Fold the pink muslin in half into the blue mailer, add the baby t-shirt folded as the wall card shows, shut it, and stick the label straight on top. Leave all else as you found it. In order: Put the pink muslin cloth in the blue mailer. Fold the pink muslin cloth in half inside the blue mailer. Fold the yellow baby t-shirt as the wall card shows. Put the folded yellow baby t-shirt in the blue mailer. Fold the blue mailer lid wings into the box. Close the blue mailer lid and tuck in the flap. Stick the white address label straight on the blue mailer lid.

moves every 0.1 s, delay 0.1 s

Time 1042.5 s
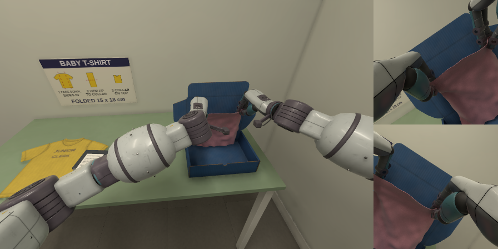C534 R562589411484579560481438576000t521550653i531564655m505556652e657573276 L514594406501579561497561421000t513449651i530446652m506434656e410598304 E495535

hold
hold
hold
hold
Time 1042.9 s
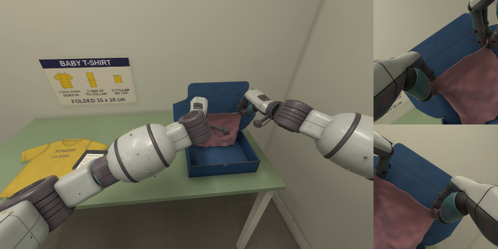C534 R562589411484579560481438576000t521550653i531564655m505556652e657573276 L514594406501579561497561421000t513449651i530446652m506434656e410598304 E495535

hold
hold
hold
hold
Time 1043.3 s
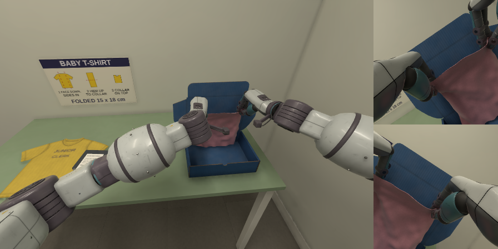C534 R562589411484579560481438576000t521550653i531564655m505556652e657573276 L514594406501579561497561421000t513449651i530446652m506434656e410598304 E495535

hold
hold
hold
hold
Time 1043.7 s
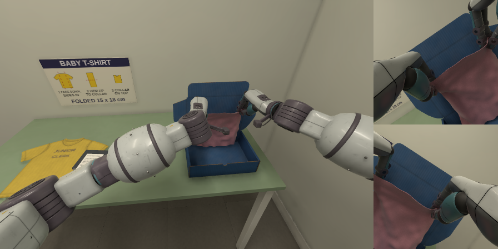C534 R562589411484579560481438576000t521551653i531564655m505556652e657573276 L514594406501579561497561421000t513449651i530446652m506434656e410598304 E495535

hold
R501502500 L500502500
R501505500 L500505499
R501508498499501499500 L500508498499500499500
R500509497 L500509497
R500508495498500499500 L500509495498500500500
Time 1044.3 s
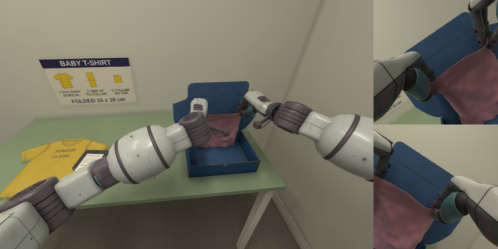C534 R563592411485579559481439577000t521551653i531564655m505556652e656573276 L514597405502579561498561421000t513449651i530446652m506434656e410600303 E495535

R501507493497500499500 L501508493497500500500
R502505490497500499500 L501505490497500500500
R502506487497500499500 L501505487497500500500e498500499
R502505486497500499500 L501504487497500500500
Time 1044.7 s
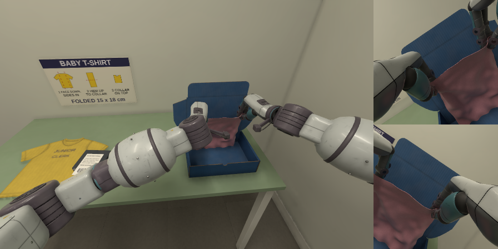C534 R563595407486582556480442579000t521551653i531564655m505556652e658572274 L515600402502582558498558419000t513449651i530446652m506434656e410601302 E495535

R501505487496500500500 L501505488496500501500
R501506489496500500500 L501506488496500501500
R501506490497500499500 L501507489496500500500
R501507490497500499500 L501507490496500500500
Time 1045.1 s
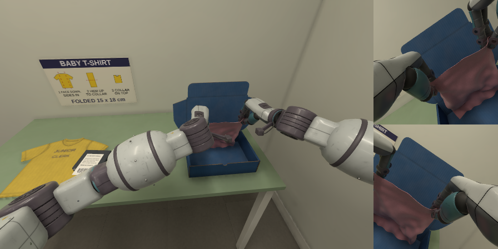C534 R563597402487584552480446582000t521551653i531564655m505556652e660571271 L515602397502584554498554416000t513449651i530446652m506434656e410602302 E495535

R501507490496500499500 L501508490496500500500
R501508490496500499500 L501508490496500500500
R501508491496500499500 L501509490496500501500
R501509491496500499500 L501509491496500501500e499500499
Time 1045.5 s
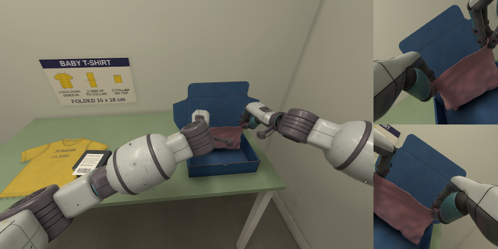C534 R564601397488587548479451584000t521551653i531564655m505556652e661570270 L516606392502587549498549413000t513449651i530446652m506434656e410604301 E495535

R501509491496500499500 L501509491496500500500e498500499
R501509491496500499500 L500508491496500500500
R501509491496500499500 L501509491496500500500
R501509491496500499500 L501509492496500500500
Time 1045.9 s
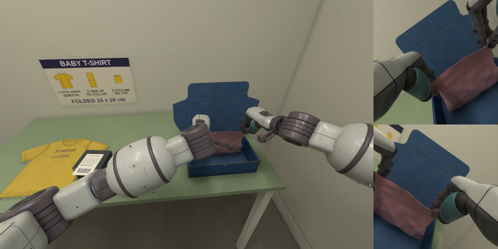C534 R564605393490590543478456587000t521551653i531564655m505556652e662569269 L516610388502590544498544410000t513449651i530446652m506434656e410605300 E495535

R501509492496500499500 L501509492495500501500
R501509492495500499500 L501509492495500501500
R501509492495500499500 L501510492495500500500
R501510492495500499500 L500511491495500500500
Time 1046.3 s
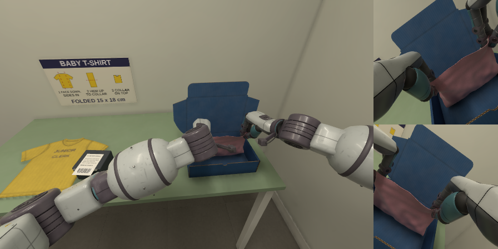C534 R565609390491592537478462590000t521552653i531564655m505556652e662568268 L517614385501592538497538408000t513449651i530446652m506434656e411607299 E495535

R501510492495500499500 L500510492495500500500
R501510493495500498500e501495501 L501509492495500500500
R501510493495500498500 L501510493495500501500
R501509494496500499500 L501509493495500501500e500500501
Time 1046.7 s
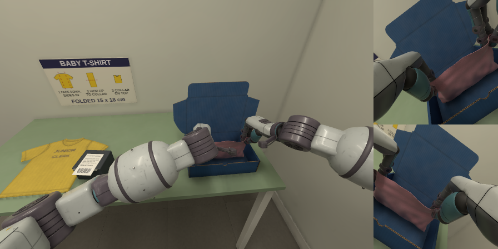C534 R565613386493595531477468592000t521552653i531564655m505556652e662567268 L517618381501595532498532405000t513448651i530446652m506434656e412608298 E495535

R501509494496500499500 L500509494496500500500e499500500
R501507495497500499500 L500506496497500500500
R500504497498500500500 L500505497
R500503498498500500500 L500503498498500500500
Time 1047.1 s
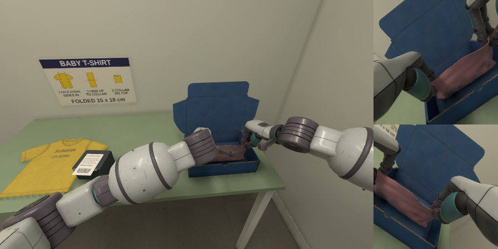C534 R565616384494596527477472593000t520552653i531564655m505556652e662567268 L517621379501596527498527404000t513448651i530446652m506434656e412608298 E495535

hold
hold
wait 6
L500500500
hold
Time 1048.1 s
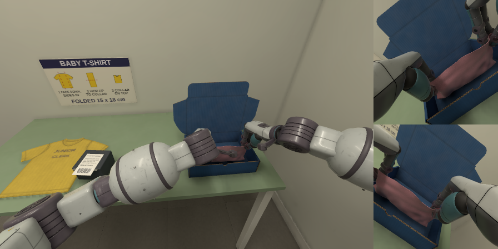C534 R565617383494597525477474594000t520552652i531564655m505556652e662567268 L518622378501597526498526403000t513448651i530446652m506434656e412608298 E495535

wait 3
R500500500499500500500 L500501500499501500500
R500501500498500499500 L500501500498501500500
R500502501496500499500 L500502500496500501500
R500503501494500499500 L500503500494500501500
R501504501493500498500 L500504501493500500500
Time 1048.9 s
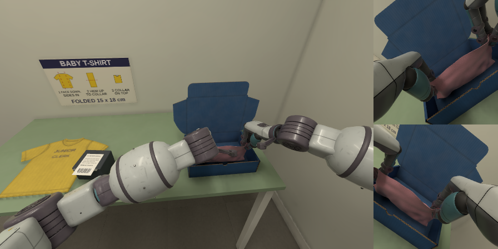C534 R565617383495597522477477594000t520553652i531564655m505556652e662567270 L518622378501597523497523403000t513448651i530446652m506434656e412608299 E495535

R500504501493500498500 L499504502492500500500
R500504501492500498500 L499504501492500501500
R500504500492499498500 L500503501492500501500
R500504501492499498500 L500504501492500500500
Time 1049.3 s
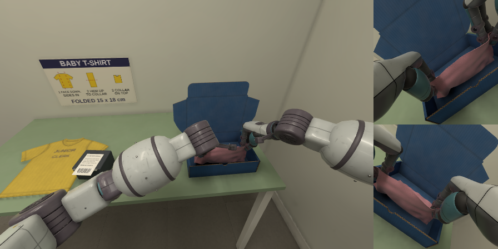C534 R565619383497599510476489596000t520553652i531564655m505557652e659568275 L518624378500599511497511401000t513448651i530446652m506434657e415607301 E495535

R500503501492500498500 L500504501492500500500
R500504501492500498500 L500505500492500501500e504495505
R500504501493500498500 L500504500492500501500
R500503501493500498500 L500503501493500500500
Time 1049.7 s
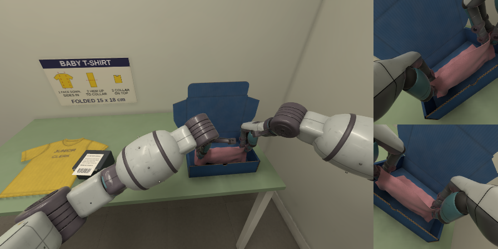C534 R566621383500600499475501597000t520553652i531564655m505557652e656568279 L518626378500600500497500400000t513448651i530446652m506434657e418606303 E495535

R500503501494500498500 L500503500493501500500
R500503500495500499500 L500503500495501500500
R500502500496500499500 L500502500496500500500
hold
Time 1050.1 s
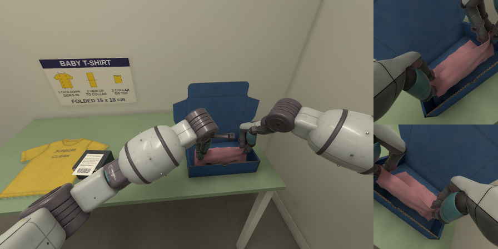C534 R566622383502600491475509596000t520553652i531564655m505557652e654569282 L518627377500600491496491400000t513448651i530446652m506434657e420605303 E495535

hold
hold
R500501502 L499500503
R500502505499500499500 L499500506499500501500
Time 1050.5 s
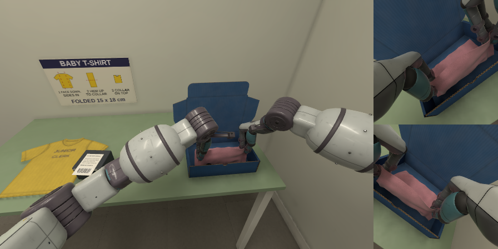C534 R565622383502599490475510596000t520554652i531564655m505557652e654569283 L518628378500599490497490401000t513448651i530446652m506434657e420605304 E495535

R500503509497500499500 L500500509497500501500
R500504511496500499500 L500501511496500500500
R501505512496500499500 L499503512496500500500
R500506513496500499500 L499503513496500500500
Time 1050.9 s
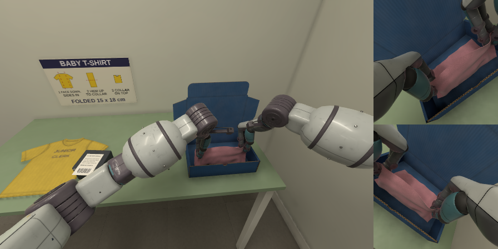C534 R565624387504599485475515596000t520554652i531564655m505557652e650570287 L518628382499599485497485401000t513448651i530446652m506434657e422603306 E495535

R500506513496500499500e490500514 L500502513496500500500
R500507512496500499500 L500503512496500500500
R501507511497500499500 L499504512497500500500
R501508511498500499500 L499505511498500500500
